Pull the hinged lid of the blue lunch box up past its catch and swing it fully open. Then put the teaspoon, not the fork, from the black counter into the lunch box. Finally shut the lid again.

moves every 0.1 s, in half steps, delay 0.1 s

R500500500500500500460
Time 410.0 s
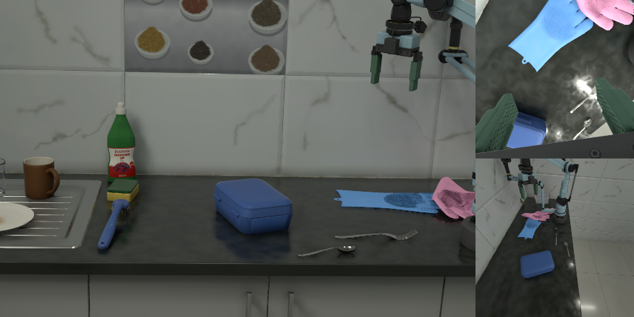C517 R603594739499600504581503441094

R487508498504494501460
R468522497511482503460
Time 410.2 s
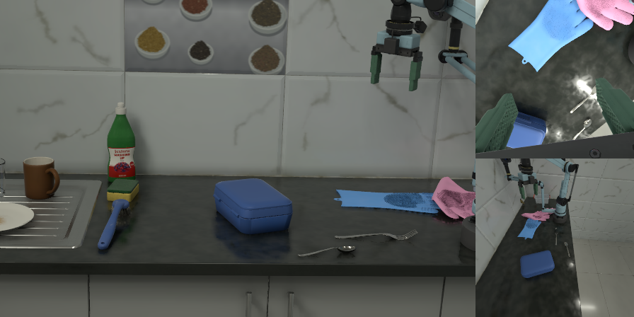C517 R603594739499600504581503441094

R446544494519470509500
R433564494523462514460
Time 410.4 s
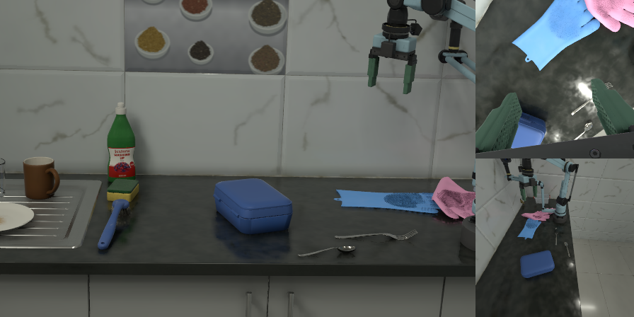C517 R600596739498600509585507447077

R424580490522460518460
R422586491519458521460
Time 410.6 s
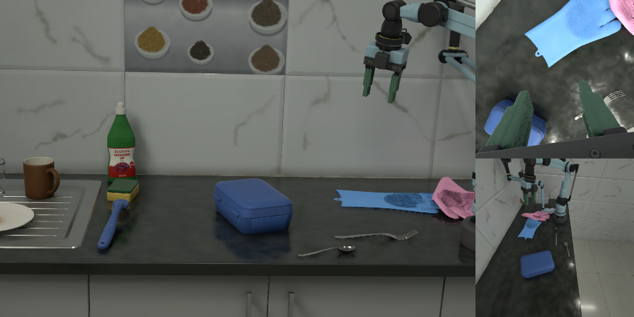C517 R591605737489598517591517463041

R421588489516458524460
R423586488513460527500
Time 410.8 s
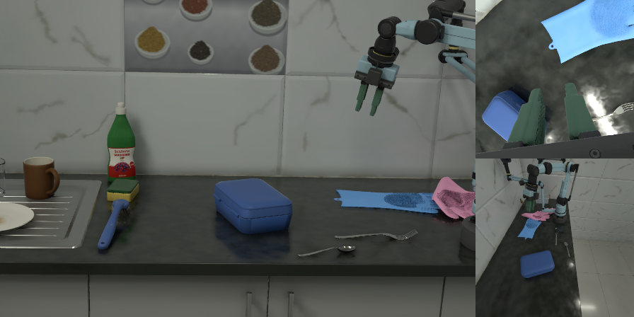C517 R583614736479596521594526478012

R422588484507460529500
R424588484503460530500
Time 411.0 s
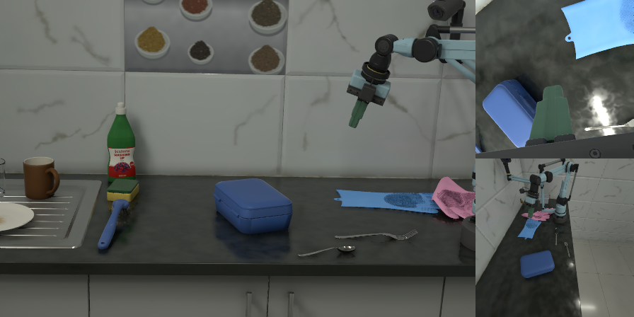C517 R575623735467592520593535491000

R423588482497458530500
R425586479494460529500
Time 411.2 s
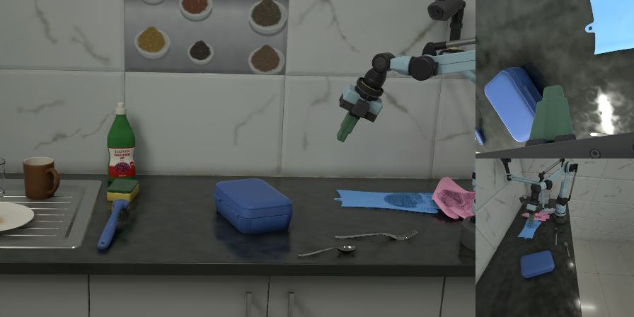C517 R568632733455588514589544504000

R426586479490460528500
R426586479485460526500
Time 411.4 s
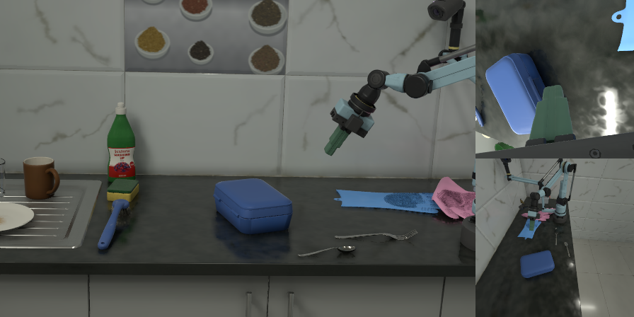C517 R562638731448585508585551512000

R426584477482460524500
R427582474479462521500
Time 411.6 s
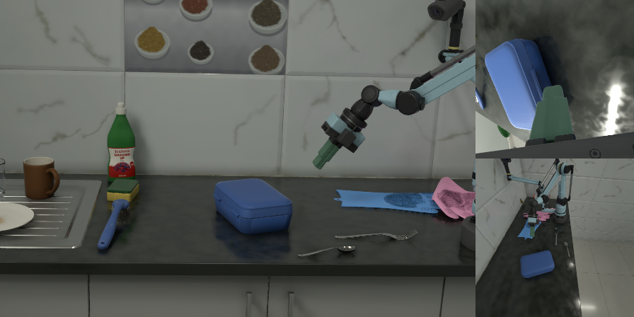C517 R555646729441581495578559520000

R438570477482466516500
R450556482485474511500
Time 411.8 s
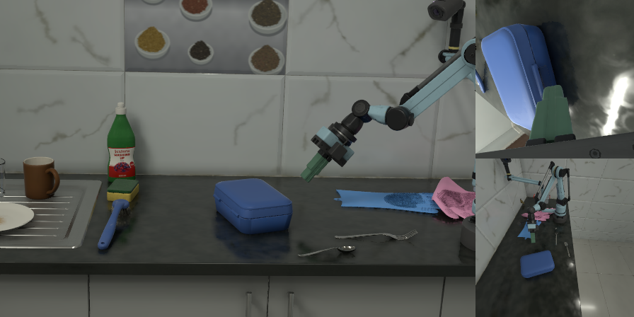C517 R548654726437576483571565526000

R469534489492484507500
R486516494
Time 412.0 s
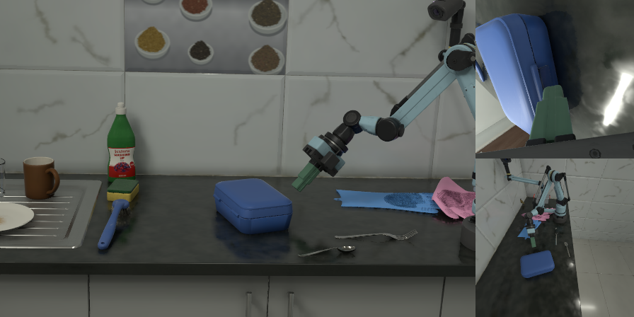C517 R544659725436573474567569528000

hold
hold
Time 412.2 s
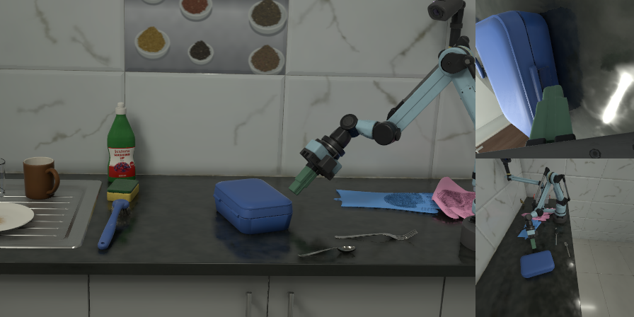C517 R543660724436572473566570529000

R497502499
R487514493
R477528488
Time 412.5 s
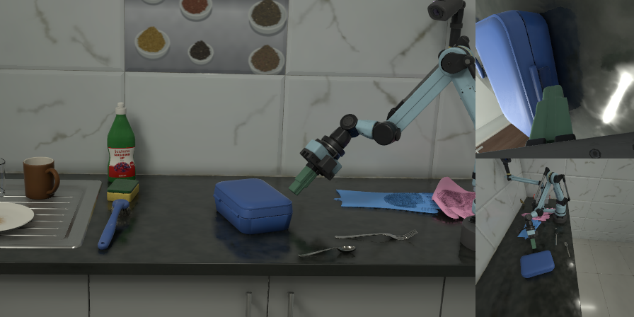C517 R542661724436572473566569529000

R470534484
R468532485500502500500
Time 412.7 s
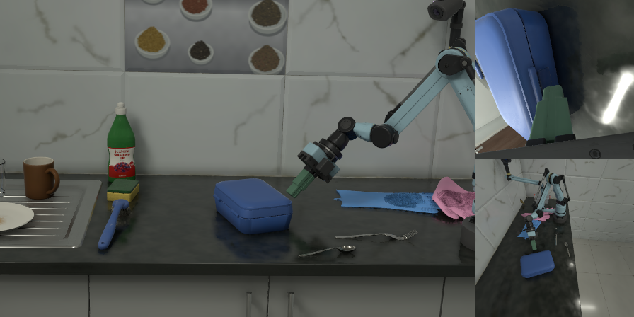C517 R541663723436572472566569529000

R466520485
R469506487
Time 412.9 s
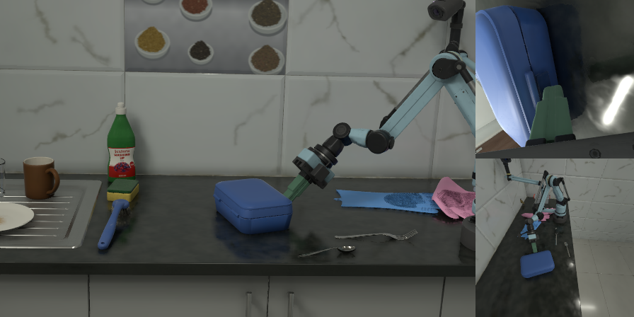C517 R537666721436572473566569529000

R476482489499500498500
R481460491
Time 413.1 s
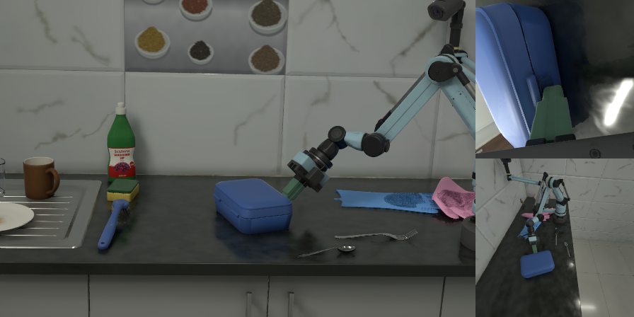C517 R534667720436572473566569528000

R476442489501500496500
R466436485503500495500
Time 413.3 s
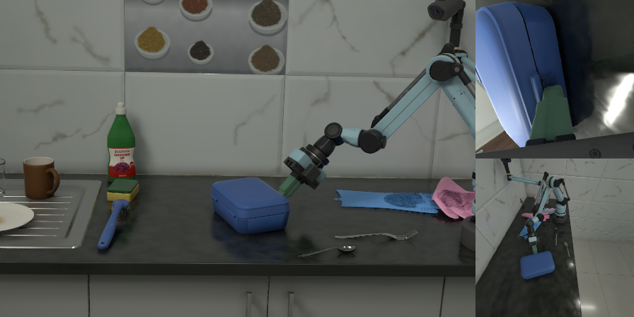C517 R532663719437573473567569528000

R457436482503500495500
R450440482503500495500
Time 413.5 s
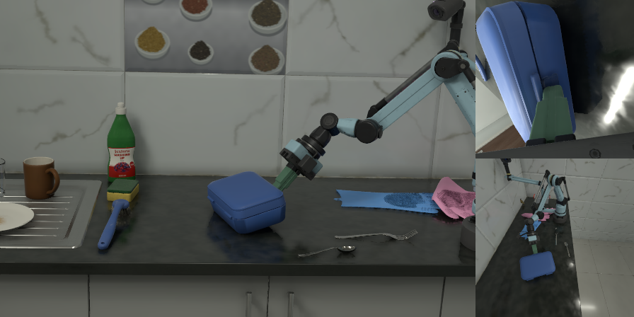C517 R529658718438574473568567529000

R445446479
R445452477501500497500
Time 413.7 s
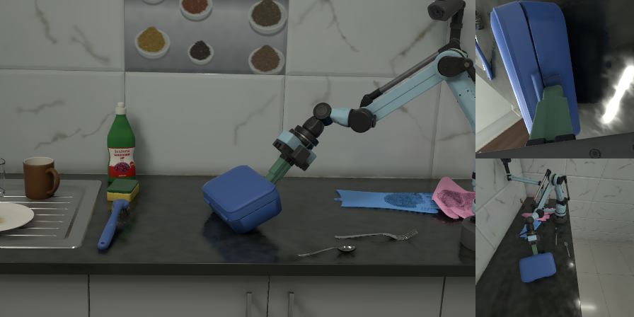C517 R523650715440576474570565530000

R447462477501500497500
R452472479501500497500
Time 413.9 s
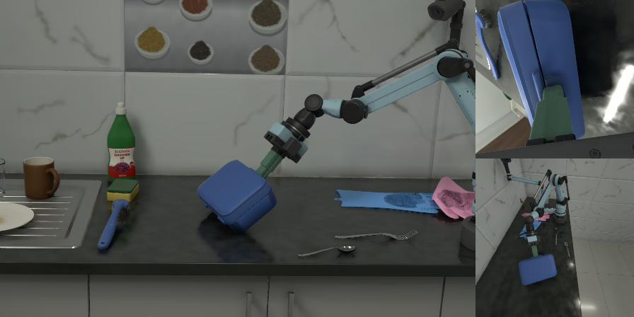C517 R518646713441576475570564530000

R459484483
R464492486
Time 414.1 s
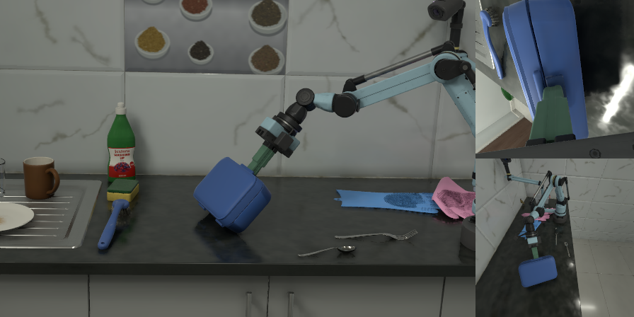C517 R513644711442577475571563530000

R469496489
R476500489
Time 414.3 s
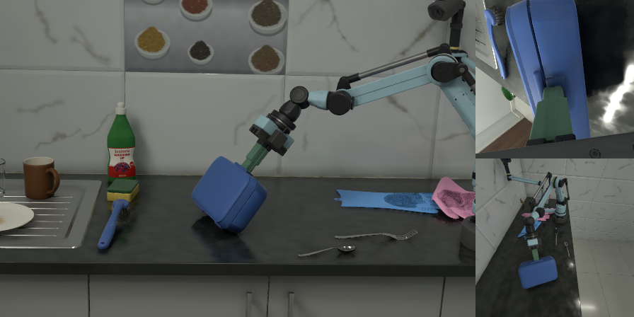C517 R511643710442577475571564530000

R486504494
R492506496
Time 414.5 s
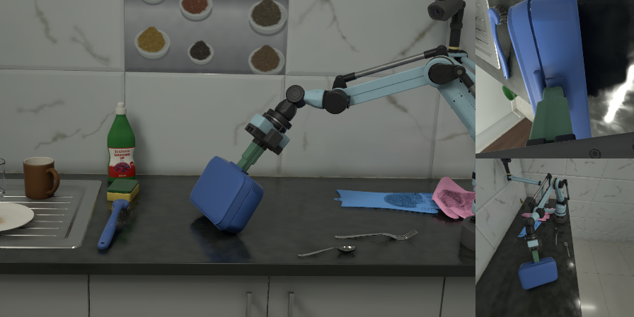C517 R508642709441577475571564530000

hold
R497508499
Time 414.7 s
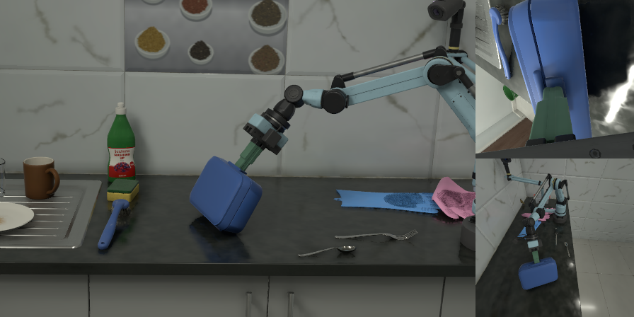C517 R508642709441577475571564530000

hold
R500508500499500498513
hold
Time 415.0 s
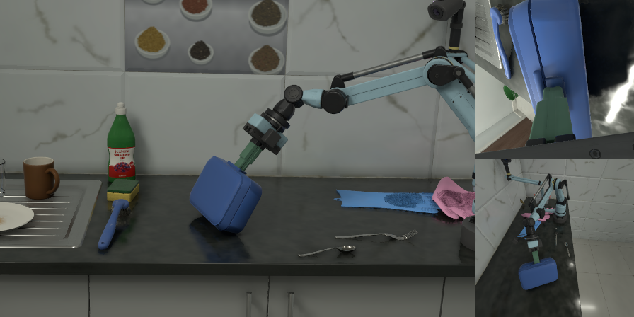C517 R508642708441577475571564530000

hold
hold
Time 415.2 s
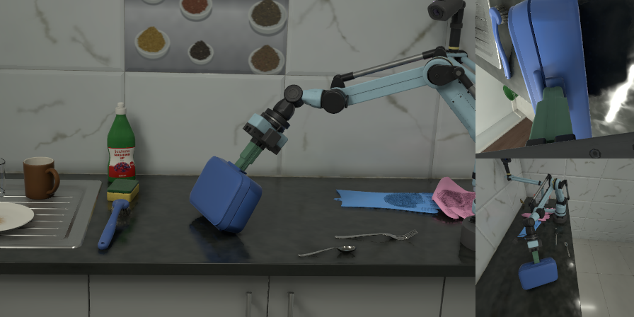C517 R508641709441577475571564530005

R497510499502500499500
hold
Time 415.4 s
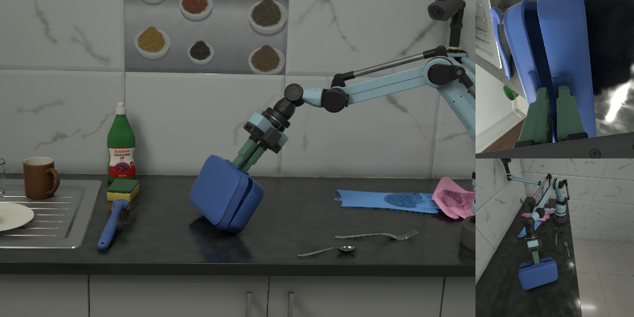C517 R508641709441577475571564530012

R497514499
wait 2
R509514503
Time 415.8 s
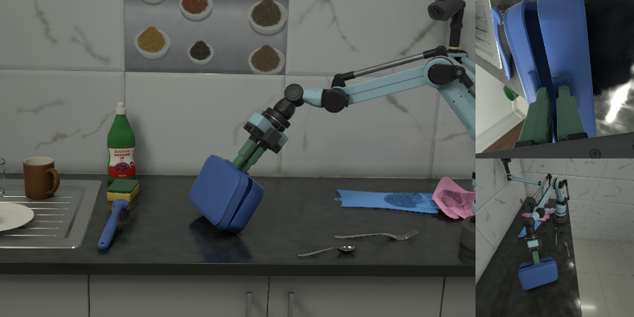C517 R508641709441577475571564530012

R521512508
R526508511
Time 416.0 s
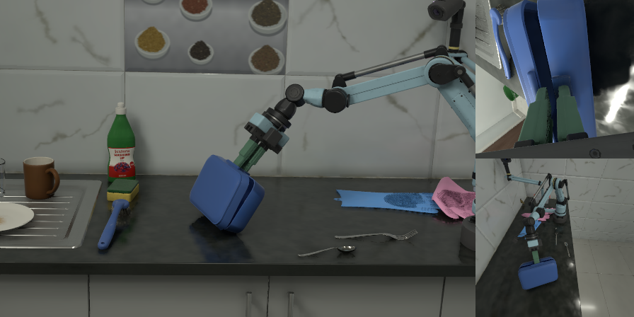C517 R510642709441577475571564530013

R524500509
R519490509
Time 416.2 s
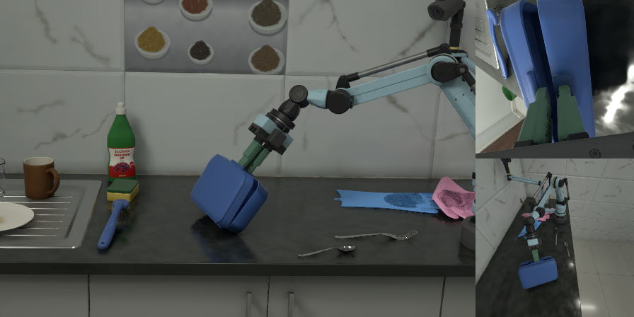C517 R512642710441577475571564530013

R514482506
R510482505
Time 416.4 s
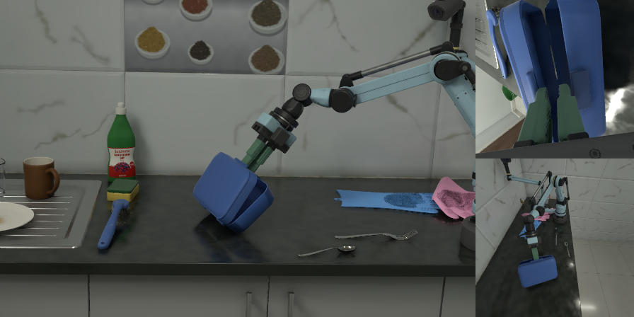C517 R513641711441577475571564530013

R510482505
R510484505
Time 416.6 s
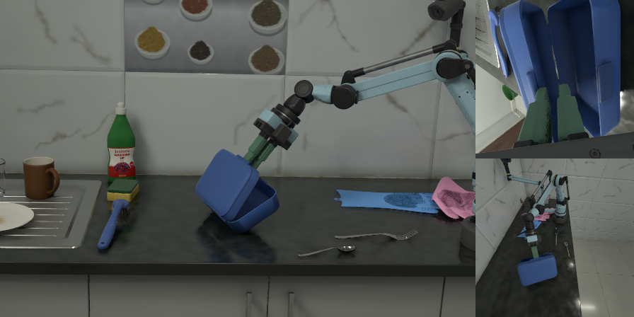C517 R514639711441577475571564530013

R505482503501500497500
R491480497503500495500
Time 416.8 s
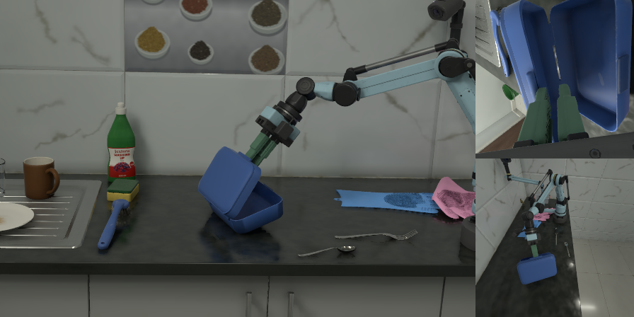C517 R515637712442577475571563530013

R471476488502500493500
R452476479504500492500
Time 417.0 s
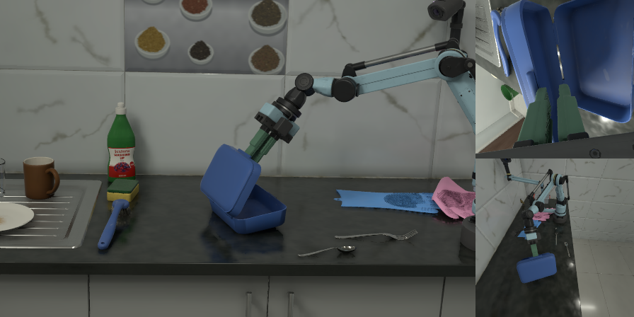C517 R514635711443579476572562531013

R440480475503500491500
R433486473505500490500
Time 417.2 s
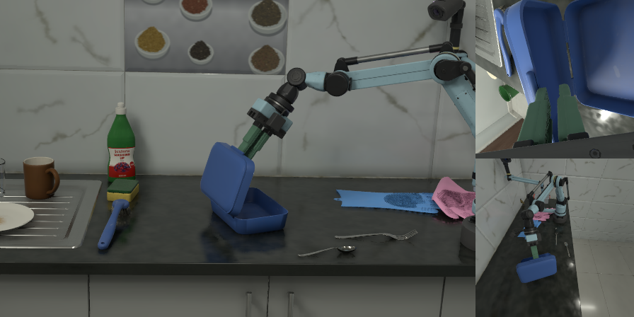C517 R508632709446581477574559532013

R433494473505500488500
R438500475503500491500
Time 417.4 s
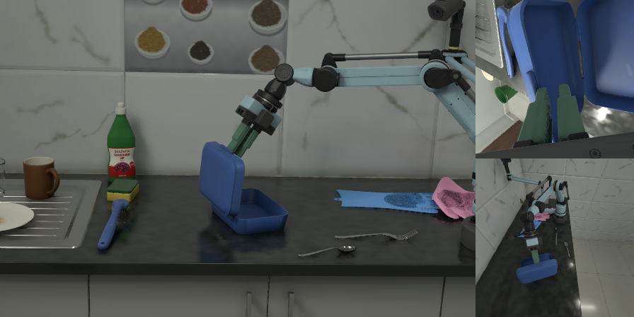C517 R501631706449583478577555533013

R447504479502500493500
R469504487
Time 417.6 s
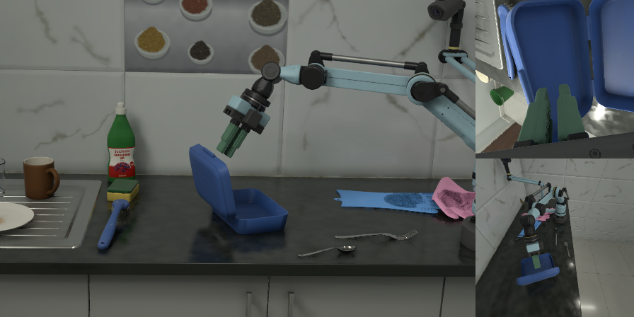C517 R497631704451585479578553533013

R487502493502500499500
hold
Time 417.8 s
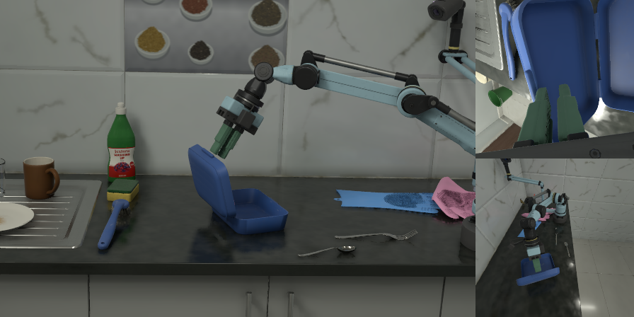C517 R495632703452585479578552533013

hold
hold
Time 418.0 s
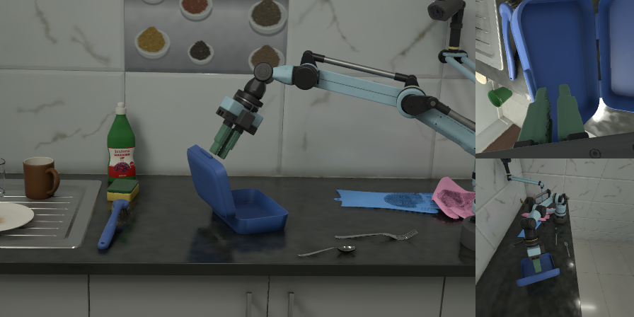C517 R495632703452585479578552534013

R518496490493512498523
R542494479486524496500
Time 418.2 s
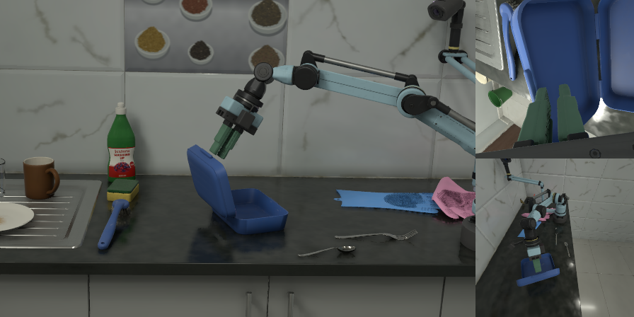C517 R495631703452585479579552531013

R566500463479540494500
R582510454474550491500
